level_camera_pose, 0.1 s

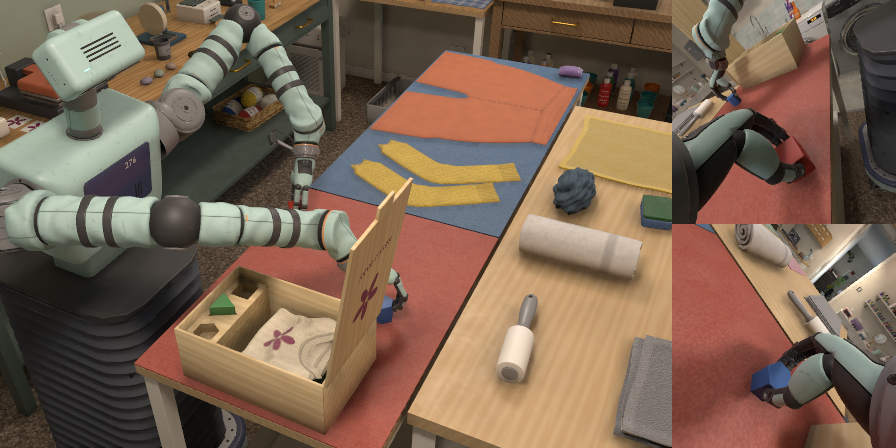R 70 964 1078, 5 100 -1, 97 -5 -22, 34, tips 13 15 104, 17 61 105, 4 62 105. L -122 966 1426, -23 97 -9, -19 4 98, 32, tips 13 -15 104, 17 -60 105, 3 -60 105. Base. Camera 1004, -2 58 81, 100 3 0
R517741520505600499597495478034t500500500i500500500m500500500 L470741606477597491481504598032t500500500i500500500m500500500 B500500500

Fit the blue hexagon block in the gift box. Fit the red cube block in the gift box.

R517740520505600499597495478019t501508498i500495499m500497499 L470741606477597491481504598017t500491498i501504500m500503499
